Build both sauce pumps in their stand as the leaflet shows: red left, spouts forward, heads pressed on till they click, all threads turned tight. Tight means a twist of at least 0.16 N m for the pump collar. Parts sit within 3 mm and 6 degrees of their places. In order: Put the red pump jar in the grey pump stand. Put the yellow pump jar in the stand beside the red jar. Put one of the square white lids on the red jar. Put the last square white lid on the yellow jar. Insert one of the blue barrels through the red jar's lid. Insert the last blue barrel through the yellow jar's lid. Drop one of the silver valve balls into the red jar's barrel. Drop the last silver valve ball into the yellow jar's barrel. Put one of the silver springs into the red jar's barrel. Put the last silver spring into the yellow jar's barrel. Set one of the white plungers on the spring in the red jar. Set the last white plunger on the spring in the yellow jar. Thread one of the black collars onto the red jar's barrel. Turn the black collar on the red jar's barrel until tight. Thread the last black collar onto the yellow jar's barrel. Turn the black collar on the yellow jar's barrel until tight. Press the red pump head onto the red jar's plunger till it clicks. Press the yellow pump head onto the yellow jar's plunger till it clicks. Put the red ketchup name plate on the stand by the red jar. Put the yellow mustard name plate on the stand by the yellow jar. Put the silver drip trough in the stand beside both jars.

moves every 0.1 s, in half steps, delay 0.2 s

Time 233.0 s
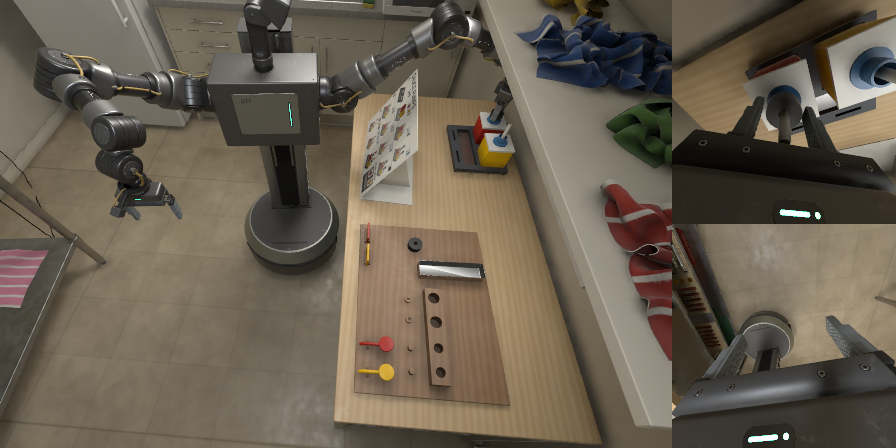C557 R374701387500600500400500496110e335620436 L658703509500600500453500412054e585621507

L500500502500376500500
L500498500502378500500
L500500498502378500500
L498500498500378500500
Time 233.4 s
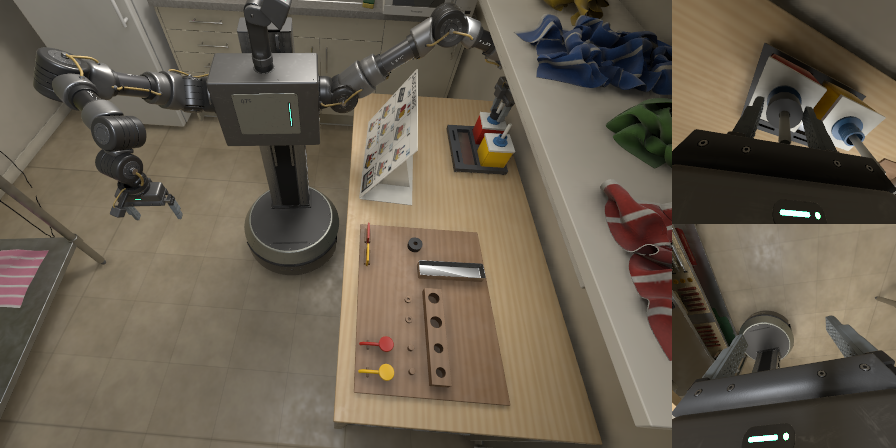C557 R373701387500600500400500496110e335620436 L658703509500600500534500406054e586622510

L498500500500376500500
L500498502500376500500
L500500500500386500484
L500502500500424500500
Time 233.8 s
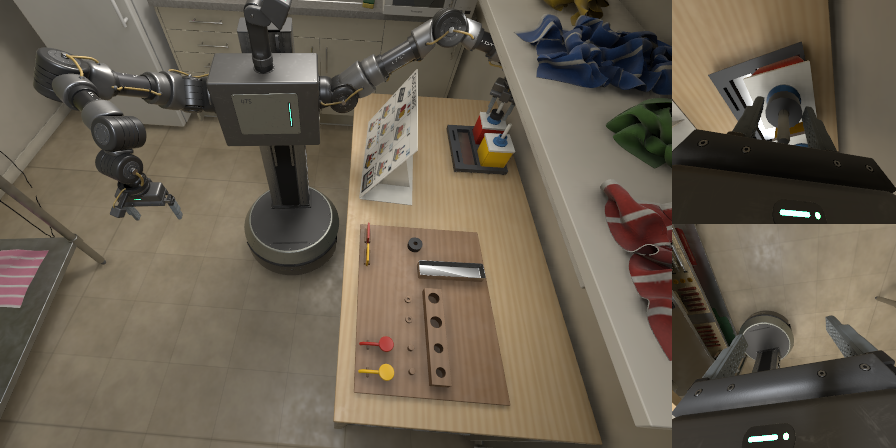C557 R373701387500600500400500496110e335620436 L658703509500600500588500452054e588624512

L500500500500466502500
hold
hold
hold
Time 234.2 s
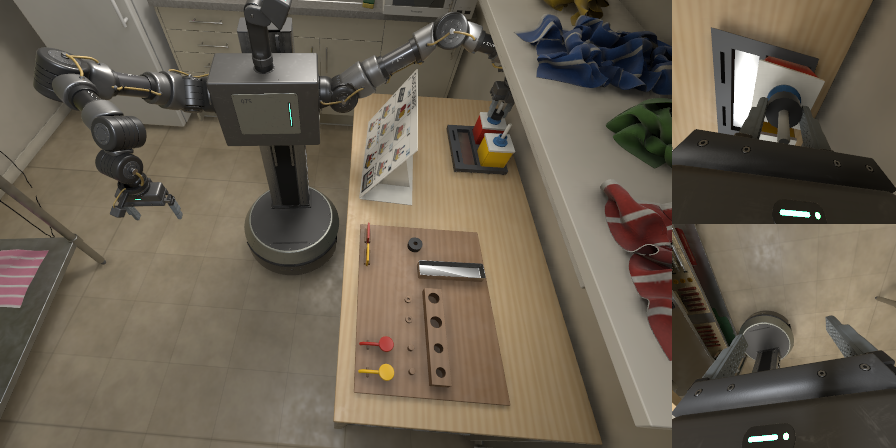C557 R373701387500600500400500496110e335620436 L658703509500600500600500495044e590628512

hold
L498500500500500500490
hold
hold
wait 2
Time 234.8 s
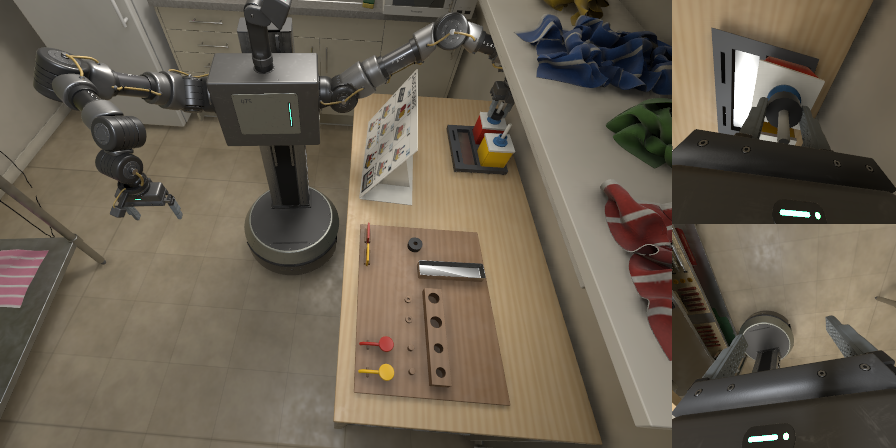C557 R373701387500600500400500496110e335620436 L658703509500600500600500495044e590628513

hold
L500500500500550500500
L500500500500600500500
L500500500500630500500
L500500500500630498500
L500500500500632498500
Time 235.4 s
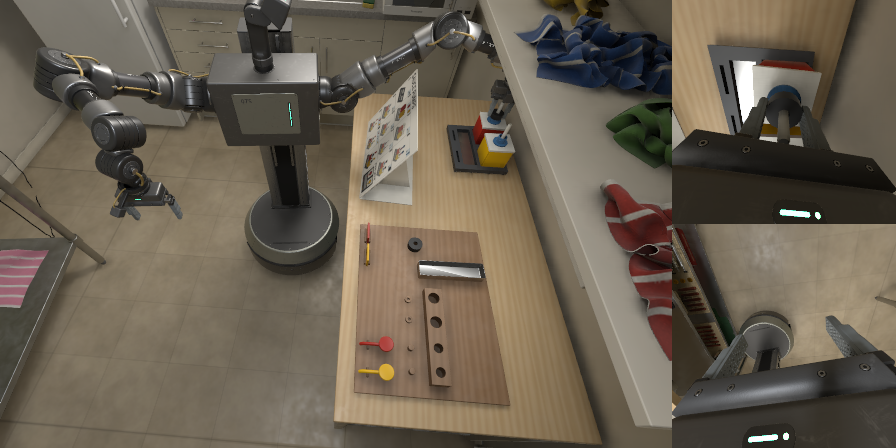C557 R373701387500600500400500496110e335620436 L658703509500600500590500455044e588625512

L500500500500632498500
L500500500500632500500
L500500500500634500500
L500500500500632500500
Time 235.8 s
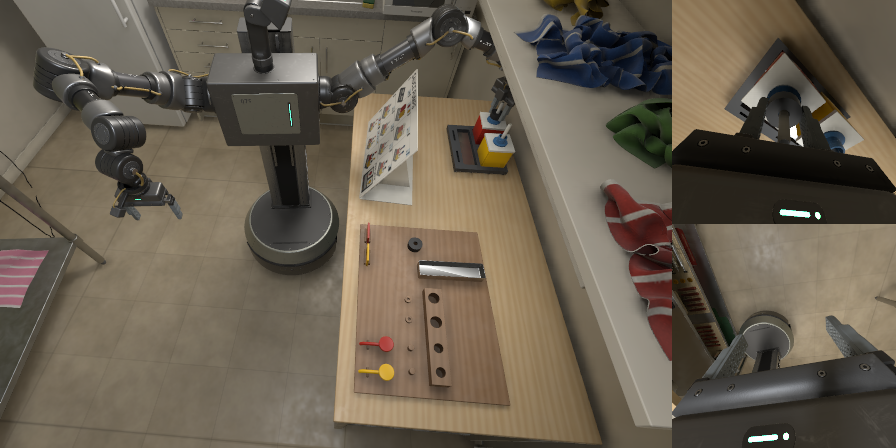C557 R373701387500600500400500496110e335620436 L658703509500600500523500403044e586622510

L500500500500632498500
L500500500500632498500
L500500500500632500500
L502500500500632500500
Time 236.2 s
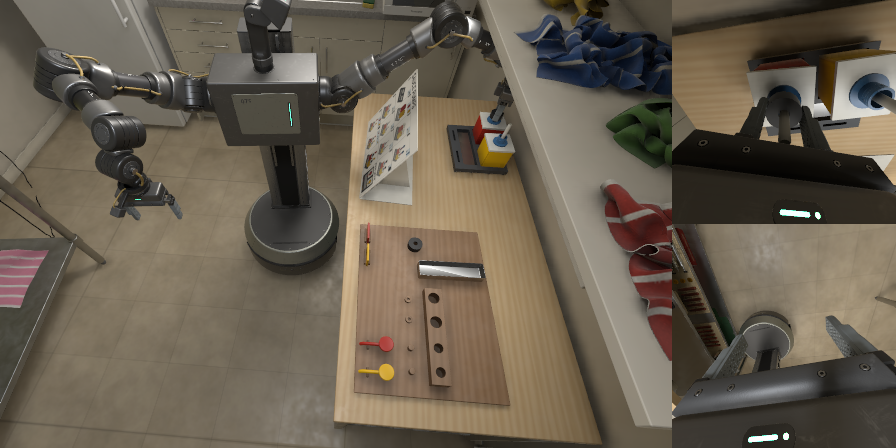C557 R373701387500600500400500496110e335620436 L658704509500600500439500421044e585620507

L502500500500632500500
L500500500500632500500
L500500500500632500500
L500500500500632500500
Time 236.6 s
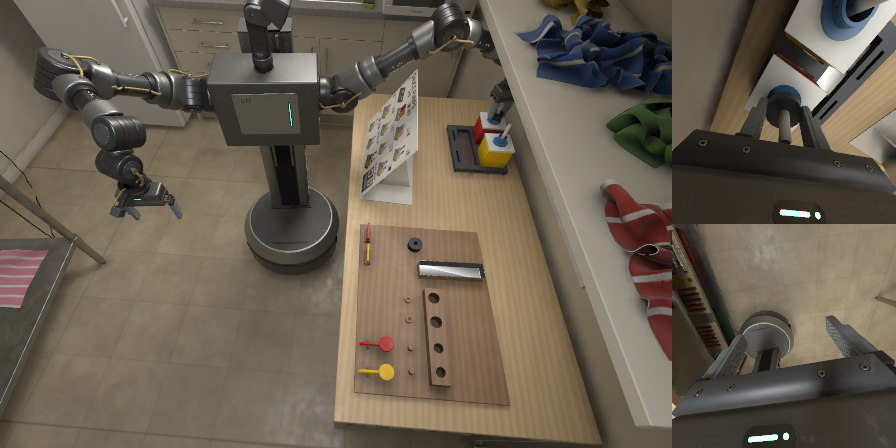C557 R373701387500600500400500496110e335620436 L658704509500600500400500497044e586622503

L500500500500632500500
L500500500500632500500
L500500500500632500500
L500500500500632500500
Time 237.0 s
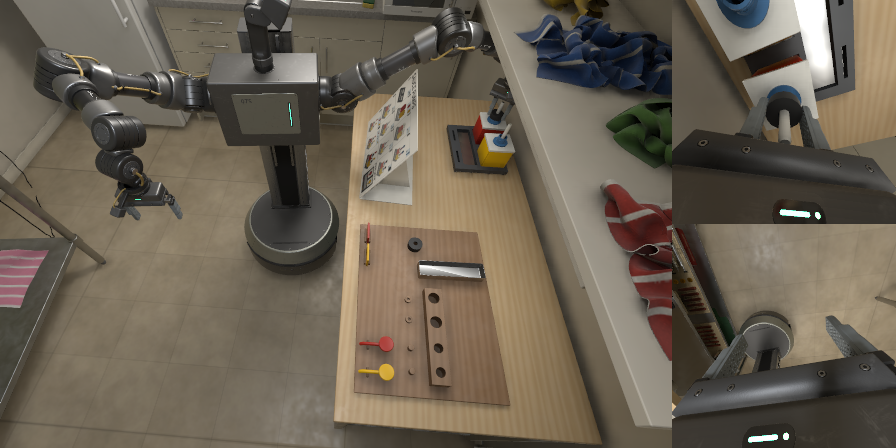C557 R373701387500600500400500496110e335620436 L658704509500600500435500576044e588625500

L500500500500624500510
L500500500500584500500
hold
hold
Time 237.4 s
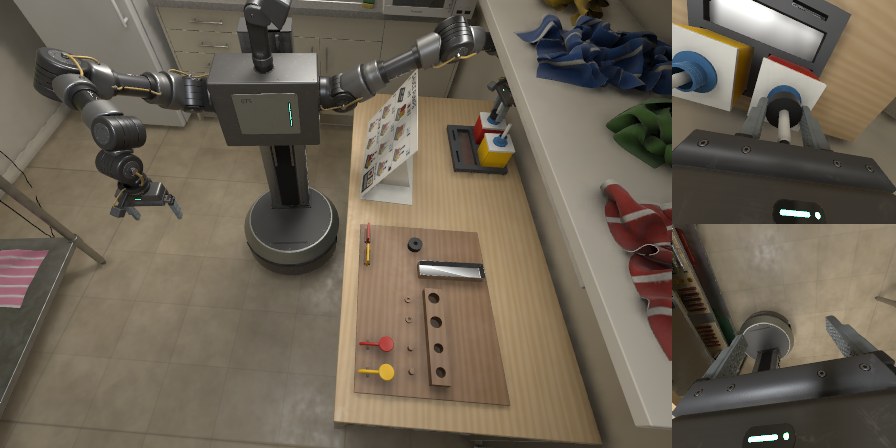C557 R374701387500600500400500496110e335620436 L658704509500600500506500600044e590628499

hold
hold
L500500500500450500500
L500500500498402500500
L500498500498370500500
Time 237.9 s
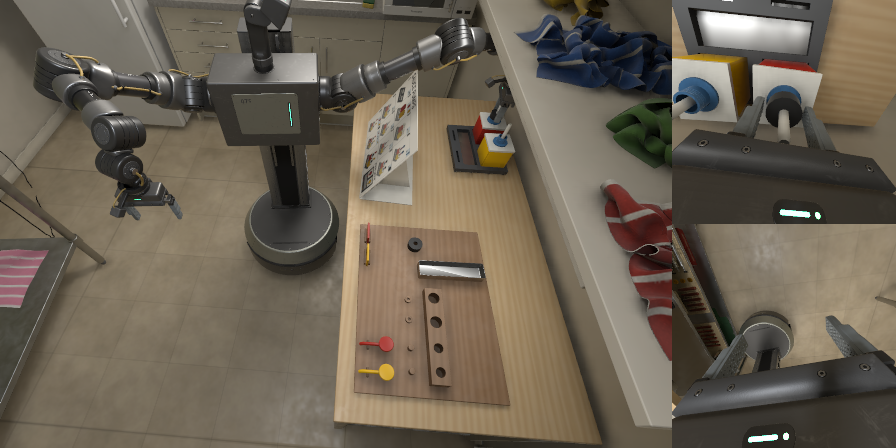C557 R373701387500600500400500496110e335620436 L658704509500600500522500598054e591629499

L498498500500370500500
L498498500500368500500
L500500500500368500500
L500500500500368500500
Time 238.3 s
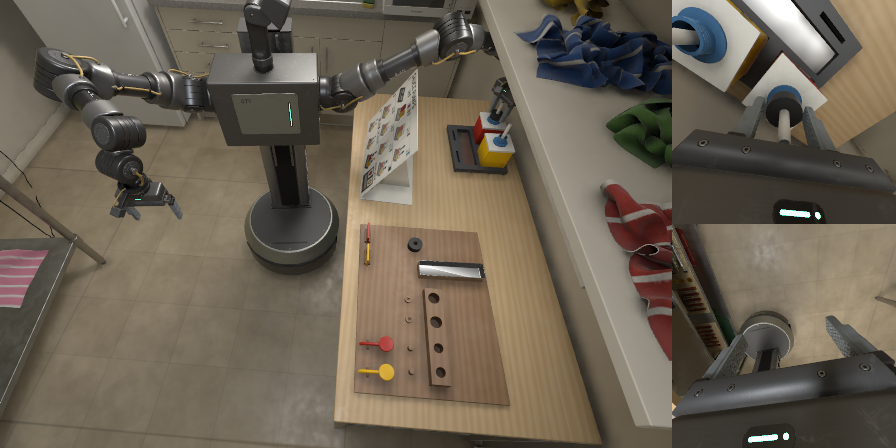C557 R373701387500600500400500496110e335620436 L658704509500600500451500587054e589625501

L500500500500368500500
L500500500500370500500
L500500500500370500500
L500498500500370500500
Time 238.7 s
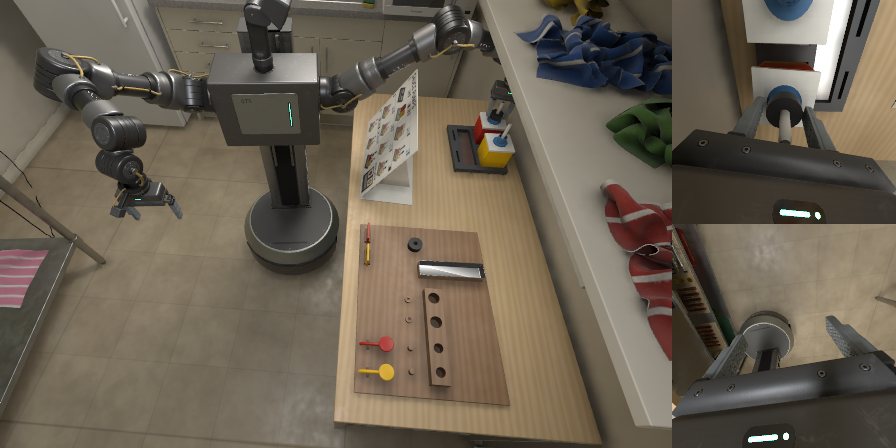C557 R374701387500600500400500496110e335620436 L658704509500600500400500505054e586622504

L498498500500368500500
L500498500502370500500
L500500500502370500500
L500500500500370500500
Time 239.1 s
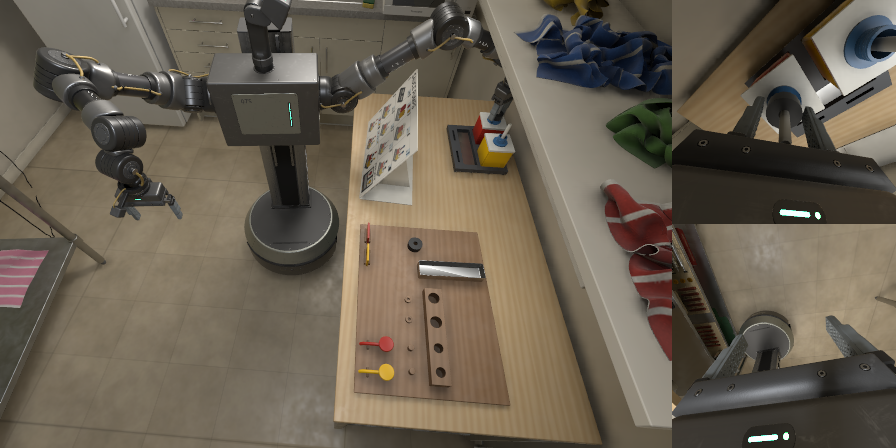C557 R374701387500600500400500496110e335620436 L658704509500600499432500427054e585621507

L500500500500368500500
L500500500500368500500
L500500500500368500500
L500500500500370500500
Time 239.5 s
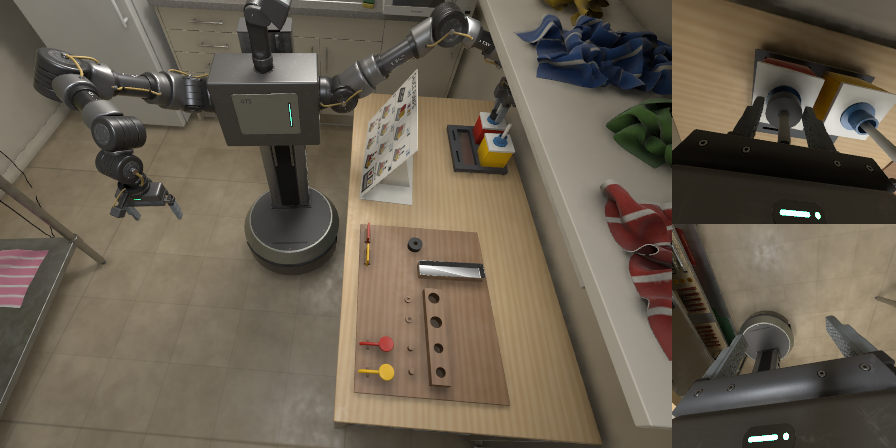C557 R374701387500600500400500496110e335620436 L658704509500600500513500401054e586622510

L500500500500368500500
L500500500500368502500
L498500500500378502484
L498500500500418502500
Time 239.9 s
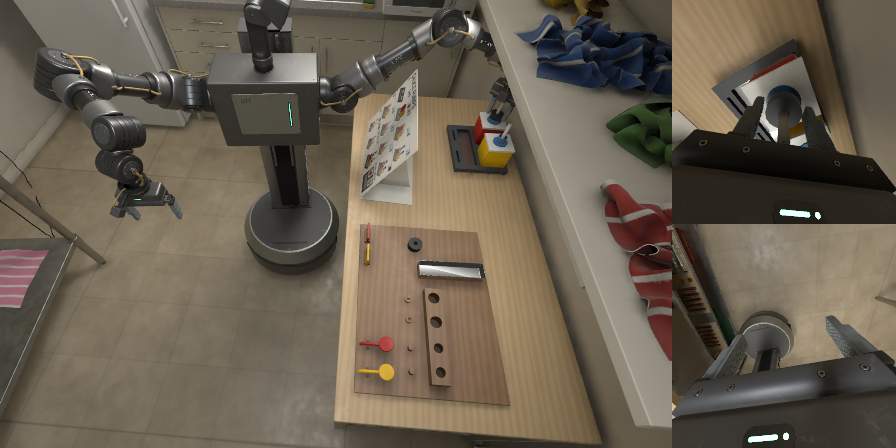C557 R373701387500600500400500496110e335620436 L658704509501600500579499438054e588625512

L500500500502464500500
hold
hold
hold
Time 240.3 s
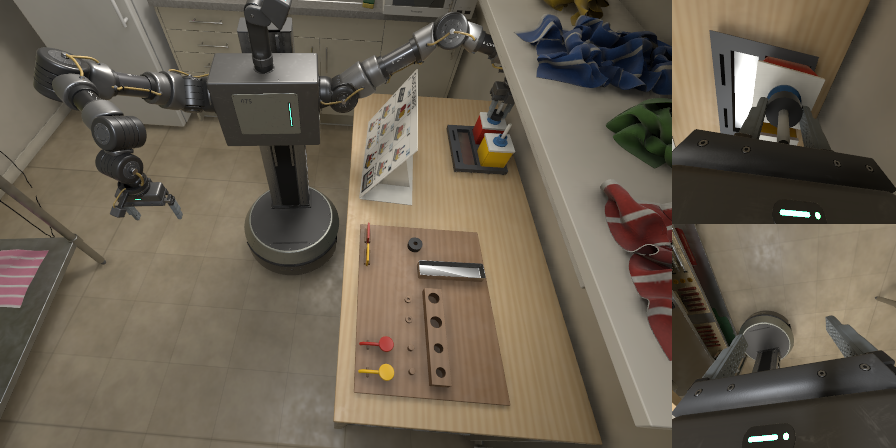C557 R373701387500600500400500496110e335620436 L658704509500600500600500492045e590628513

hold
L500500502500500500490
hold
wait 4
L500500500500550500500
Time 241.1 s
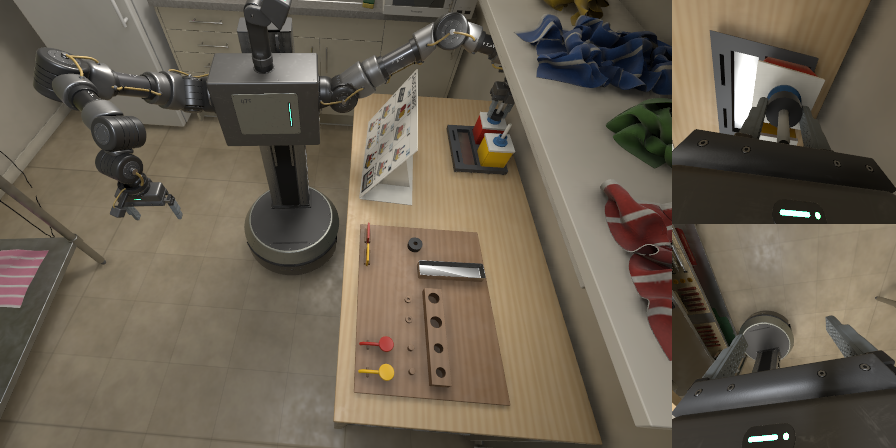C557 R373701387500600500400500496110e335620436 L658704509500600500600500492044e590628513

L500500500500598500500
L500500500500630500500
L500500500500632500500
L500500500500632500500
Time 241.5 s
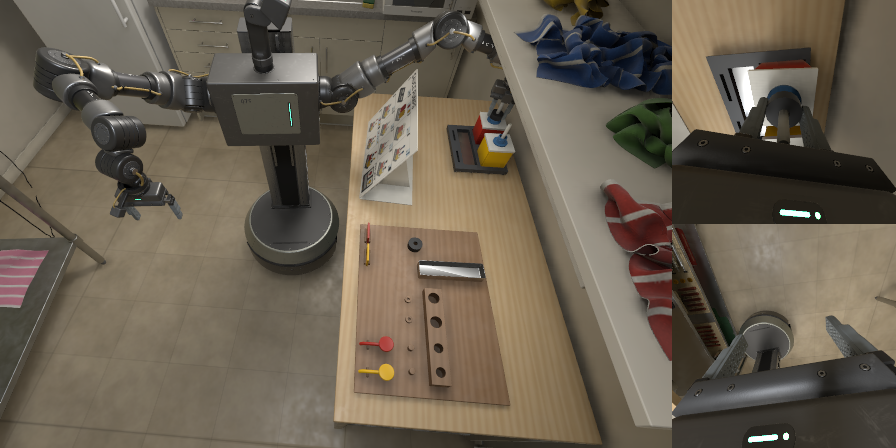C557 R373701387500600500400500496110e335620436 L658704509500600500588500453044e589626512

L500500500500632498500
L500500500500632498500
L500500500500632498500
L500500500500632500500
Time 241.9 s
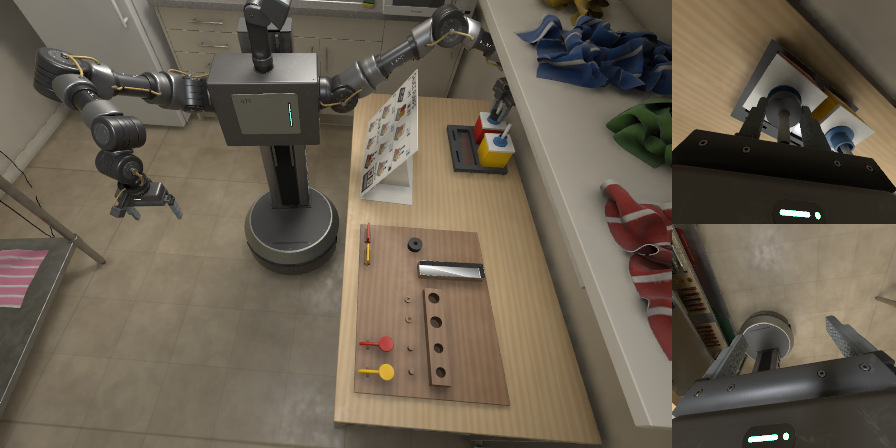C557 R373701387500600500400500496110e335620436 L658704509500600500508500400044e586622509

L500502500500632500500
L500502500500634500500
L500500500500632500500
L500500500500632500500
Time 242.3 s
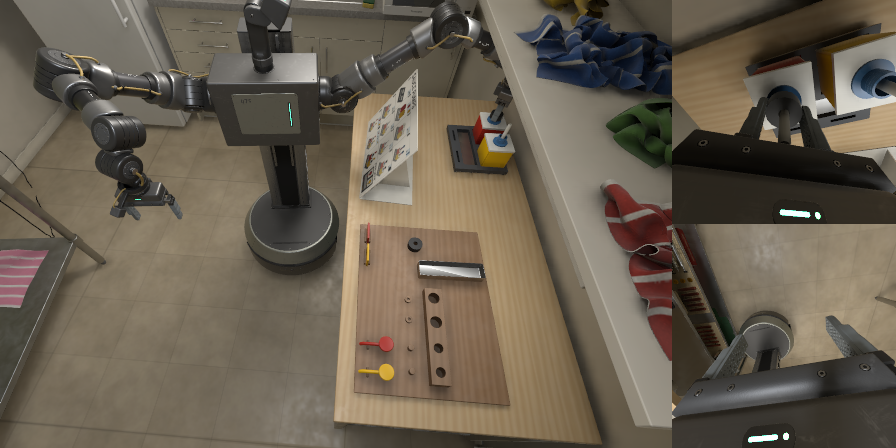C557 R373701387500600500400500496110e335620436 L658704509500600500436500423044e585621507

L500500500500632500500
L500500500500632500500
L500500500500632500500
L500500500500634500500
